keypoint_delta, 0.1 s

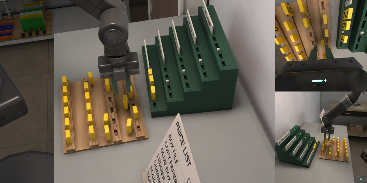R -98 804 792, 0 100 1, 99 0 11, 26. Base. Camera 901, -5 72 69, 100 6 0

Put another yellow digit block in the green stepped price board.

R453502489498500498498501499
